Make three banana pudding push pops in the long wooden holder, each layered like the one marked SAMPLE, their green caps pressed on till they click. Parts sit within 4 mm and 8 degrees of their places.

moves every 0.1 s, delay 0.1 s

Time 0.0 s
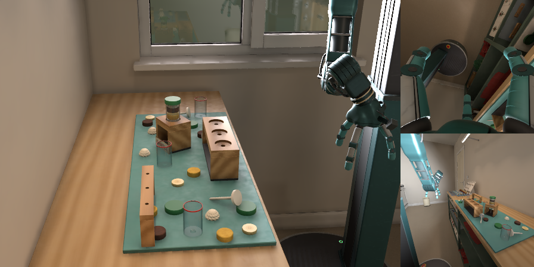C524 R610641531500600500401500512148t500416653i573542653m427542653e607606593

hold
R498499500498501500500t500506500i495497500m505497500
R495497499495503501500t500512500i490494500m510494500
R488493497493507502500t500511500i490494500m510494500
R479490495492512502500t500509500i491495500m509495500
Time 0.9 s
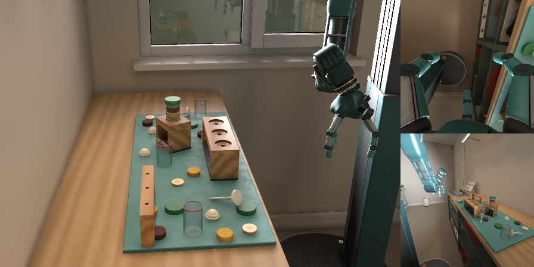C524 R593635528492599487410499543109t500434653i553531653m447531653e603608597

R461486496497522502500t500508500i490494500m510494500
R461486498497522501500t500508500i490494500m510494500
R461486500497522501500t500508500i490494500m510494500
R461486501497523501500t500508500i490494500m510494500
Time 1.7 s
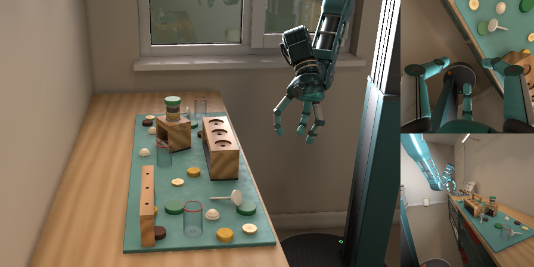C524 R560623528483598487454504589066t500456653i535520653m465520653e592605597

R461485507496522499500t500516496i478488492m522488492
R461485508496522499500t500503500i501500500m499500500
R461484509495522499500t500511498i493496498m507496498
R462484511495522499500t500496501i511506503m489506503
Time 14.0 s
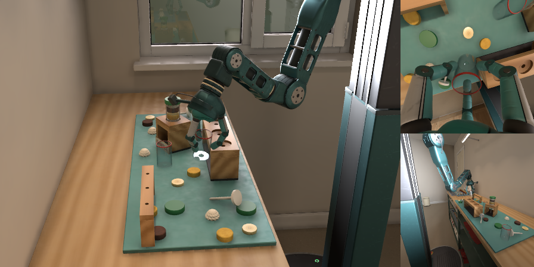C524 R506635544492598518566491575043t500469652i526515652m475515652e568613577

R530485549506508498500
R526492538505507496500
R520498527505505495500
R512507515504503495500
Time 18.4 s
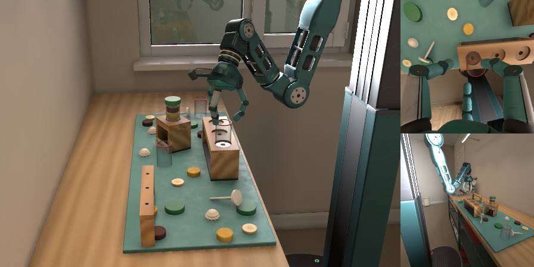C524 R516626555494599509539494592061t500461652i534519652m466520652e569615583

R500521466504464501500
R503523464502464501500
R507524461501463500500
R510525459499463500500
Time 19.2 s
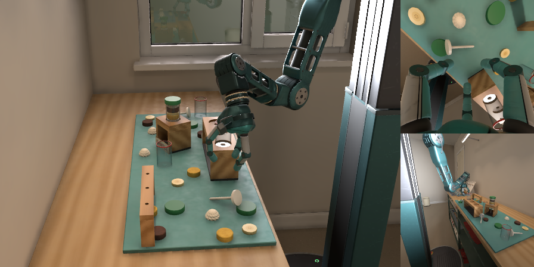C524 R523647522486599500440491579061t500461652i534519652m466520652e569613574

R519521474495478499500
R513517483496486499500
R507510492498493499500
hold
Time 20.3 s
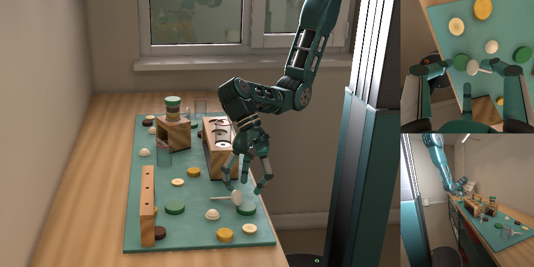C524 R530655512488599490419496559061t500461652i534519652m466520652e569612572

R497523500
R498526500
R499520500
R500512500
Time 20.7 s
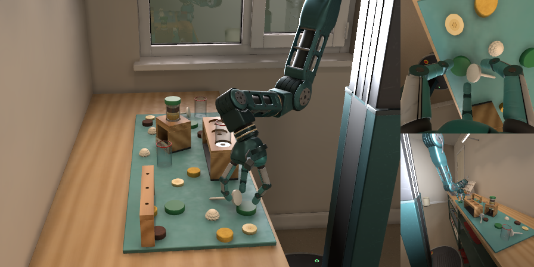C524 R529664512489599490419497559061t500461652i534519652m466520652e570612572

hold
hold
Rt500502500i498499500m502499500
Rt500504500i496498500m504498500
hold
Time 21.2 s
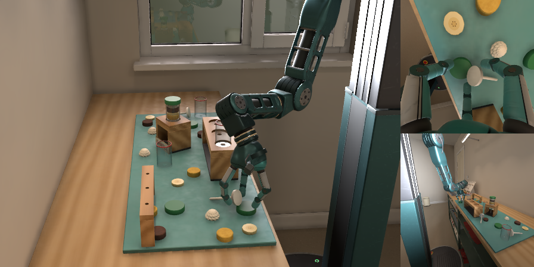C524 R529665512489599490419497559058t500463652i532519652m468519652e570613572

Rt500504500i496498500m504498500
Rt500504500i496498500m504498500
Rt500504500m504498500
Rt500502500i497498499m503498499
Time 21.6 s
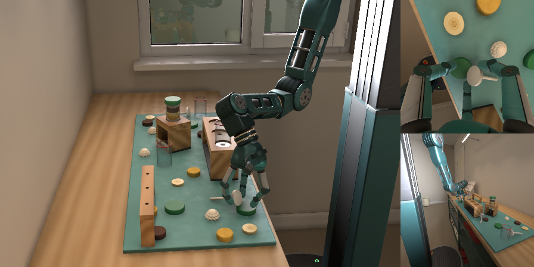C524 R529665512489599490419497559048t500469652i528516652m472516652e570613572

Rt500504499i493496498m507496498
Rt500505498i491495497m509495497
Ri491495497
Rt500502499
hold
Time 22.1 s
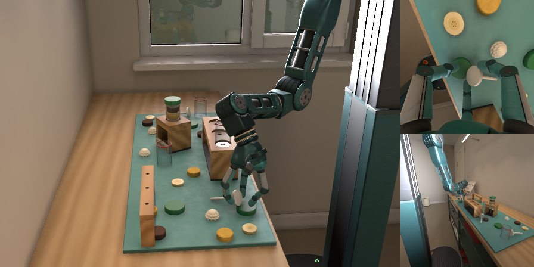C524 R529665512489599490419497559043t500474650i527516652m473516652e570613572

hold
R497491502498504498500t500499501i493496498m506496498
R492481505495508496500i492496497m507496497
R484472511490515492500t500501500m508495497
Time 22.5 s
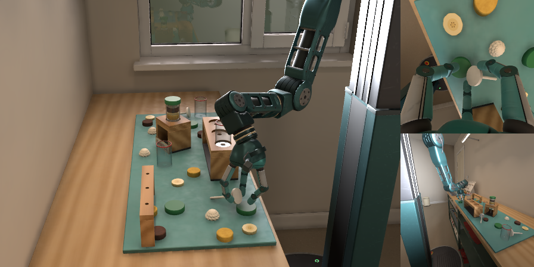C524 R528661513491599487423501563043t500473651i527516652m473516652e569613573

R477466516485521489500t500501499
R473460522482525487500
R473455527480526486500
R476451532478525486500
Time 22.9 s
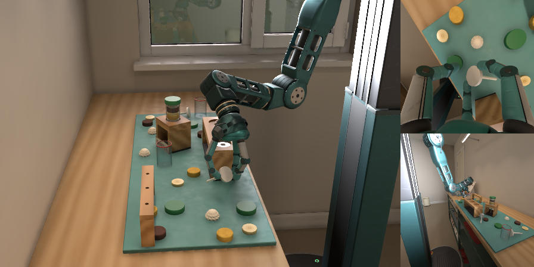C524 R518645521500594465450530581042t500474650i527515652m473516652e567614582

R478448536477523486500
R483446540477521487500
R488445544477519489500
R495446546477516491500
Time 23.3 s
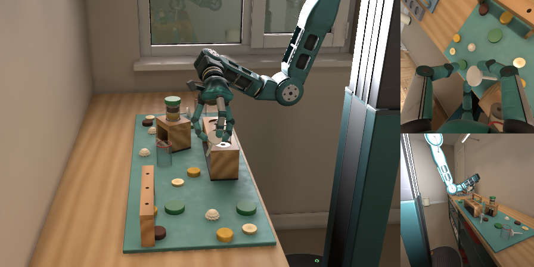C524 R511622536500577436483563575043t500474650i527515652m473516652e568615591

R501448547477514492500
R508453548478511493500
R513459546479509494500
R515473539482507496500
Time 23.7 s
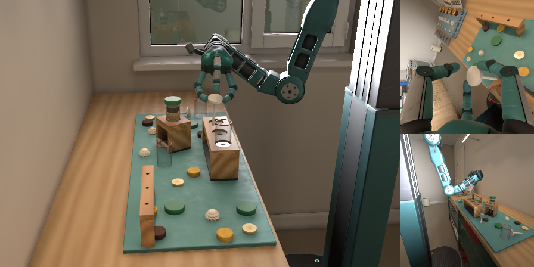C524 R513602555493553416501585553043t500474650i527515652m473516652e574616598

R515490531486505498500
R512513519491502499500
R508532508495501500500
R504543502
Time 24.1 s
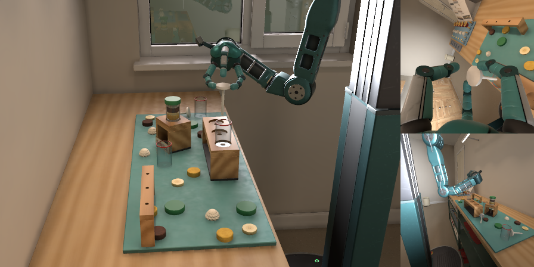C524 R518604564489540409504592540043t500474650i527515652m473516652e582618598

R502545500
R501537500
R501527500
R500514500
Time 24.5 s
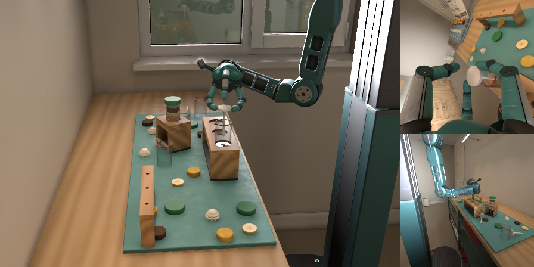C524 R519620564489539409504592539043t500474650i527515652m473516652e586618596

hold
hold
hold
R500500500
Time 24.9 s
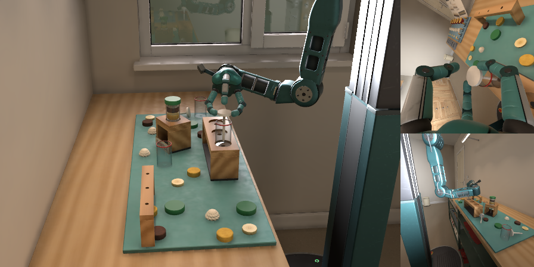C524 R519621564489540409504592540043t500474650i527515652m473516652e586618596

R500501499
R499503498501500499500
R499505498
R499505499
R500506499
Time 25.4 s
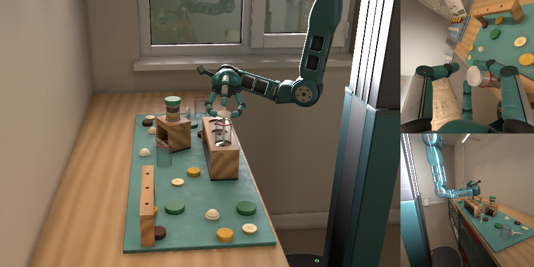C524 R519622564490541409505591541043t500474650i527515652m473516652e586618596

R500506500
R500506500
R500506500
R500506500
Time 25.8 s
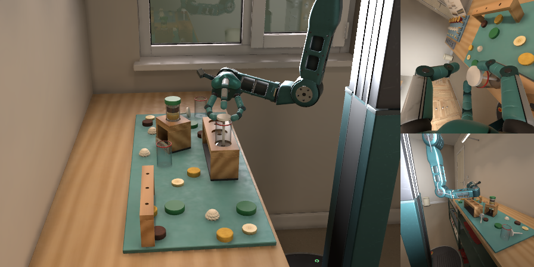C524 R519625563489541409505591540043t500474650i527515652m473516652e586618596

hold
hold
R500500500
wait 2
Rt500499501i494496498m506496498
Rt500494502i499499500m502499500
Rt500490502i504502500m497502500
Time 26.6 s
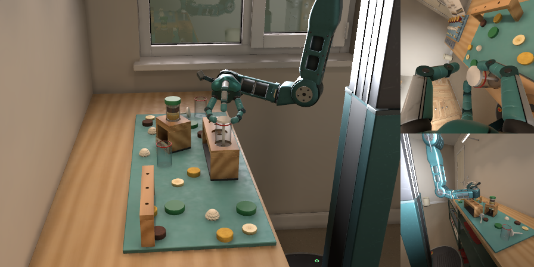C524 R519626563489541409505591541043t500473650i527516652m472516652e586618596

Rt500491502i505503501m495503501
Ri505503501
hold
Rt500499500i501501500
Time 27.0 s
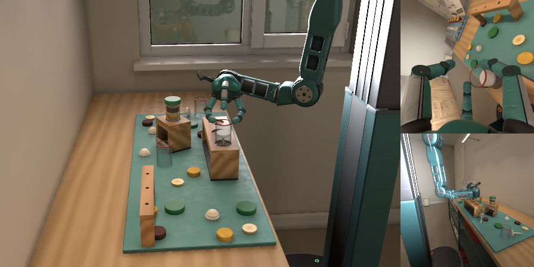C524 R519626563489541409505591541057t500463653i532519653m468518653e586618596

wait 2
R500498500
R499487501t500499500i501500500
R497476502501501500500
R490475510506503501500
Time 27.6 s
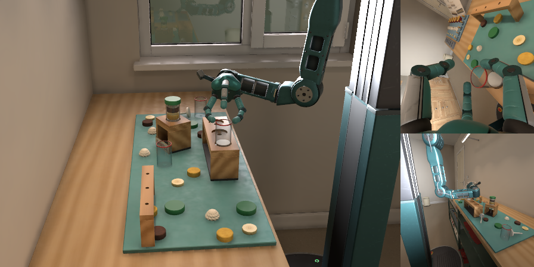C524 R518623564489541409505591541059t500462653i533519653m468519653e585618597

R481482521510507502500
R471493536516511504500
R465503547520514504500
R464507555522515504500
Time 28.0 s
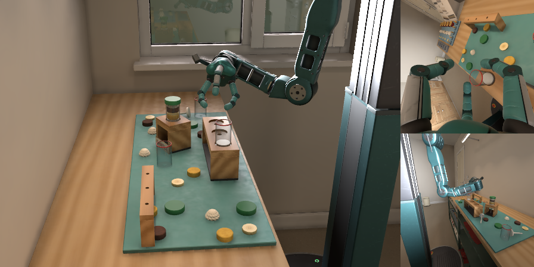C524 R509617575478556420508583556059t500462653i533519653m468519653e578617602

R468508559521515503500
R473508562521516502500
R478507563520516500500
R482505564519515499500
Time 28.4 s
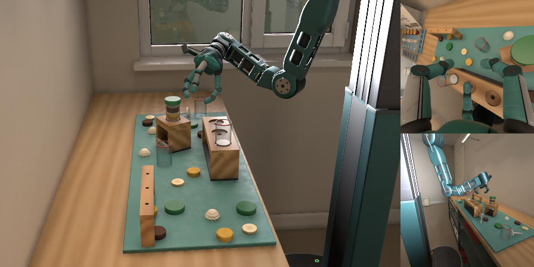C524 R496622601461575447520563575059t500462653i533519653m468519653e571614610

R486504566519514499500
R490503567518514498500
R494502567517514496500
R499502568516513495500
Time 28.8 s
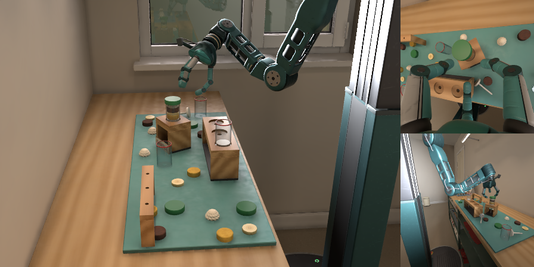C524 R491623629455586476538543582059t500462653i533519653m468519653e566610619

R503502567516513494500
R506502567515513493500
R509503566513513492500
R513507565510512489500
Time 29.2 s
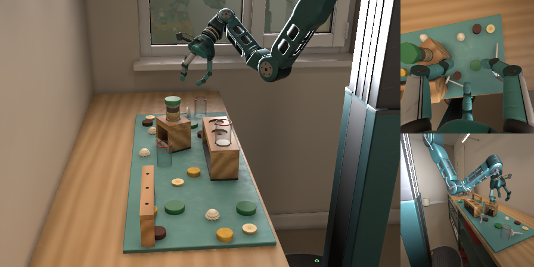C524 R493625658462592502556521580059t500462653i533519653m468519653e563605628

R515513562507511487500
R514523550502508485500
R513532535498505484500
R510538517494503484500
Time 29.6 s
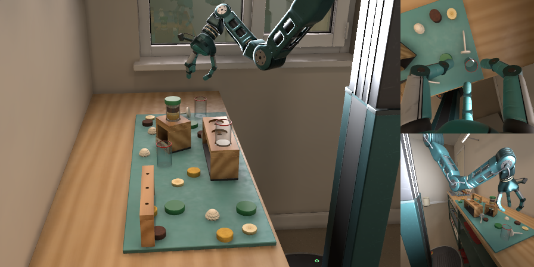C524 R500632682482598512568504573059t500462653i533519653m468519653e559597639

R507538502491501487500
R504532495492500491500
R504524495495500494500
R502513497
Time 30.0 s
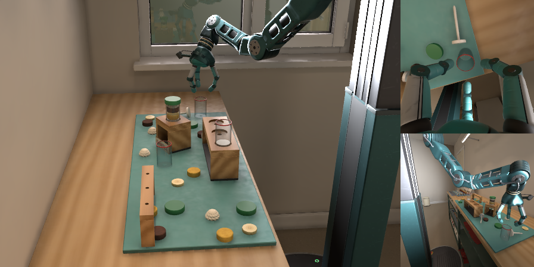C524 R503646683499600501570500572059t500462653i533519653m468519653e556592643

hold
R500500499
hold
R500502499
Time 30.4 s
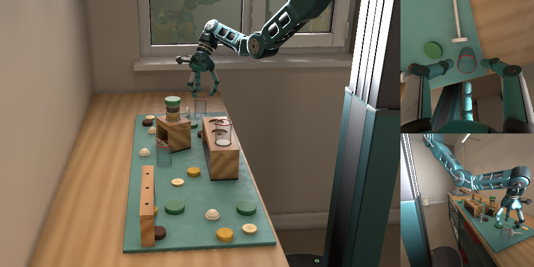C524 R504649683500600500570500572059t500462653i533519653m468519653e556593642

R498510500
R497519500
R498525501
R499526501
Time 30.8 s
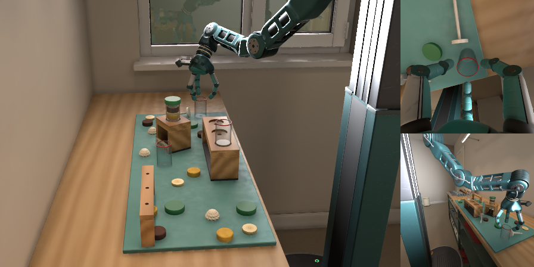C524 R503654683500600500570500572059t500462653i533519653m468519653e555592643

R499522500500500500500
R499516500
R500508500
hold
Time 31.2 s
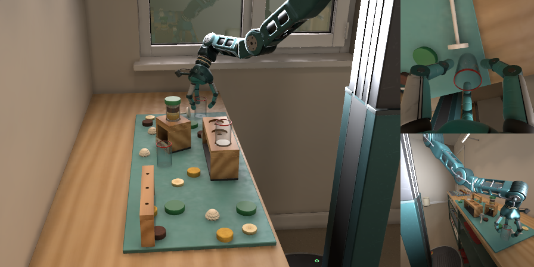C524 R503662683500600500570500572059t500462653i533519653m468519653e554590644

hold
Rt500503500i497499500m503498500
Rt500509500i493496500m508495500
Rt500512500i489494500m510494500
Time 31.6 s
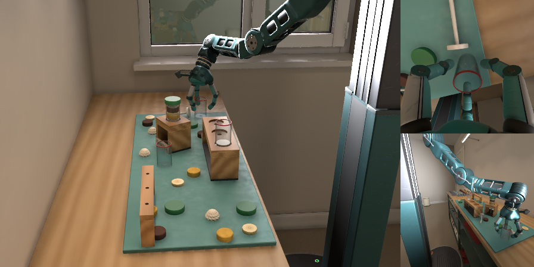C524 R503662683500600500570500572053t500465653i531518653m470517653e554590644

Rt500503499i496498499m504498499
Rt500505498i492496497m508496497
Rt500509496i488493495m513493494
Rt500511496i486492495m514492494
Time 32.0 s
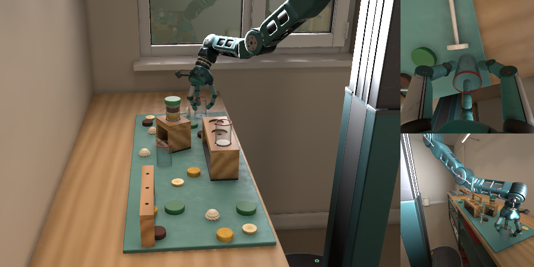C524 R503662683500600500570500572044t500470652i527515652m475515652e554590644

hold
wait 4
R501500499
hold
hold
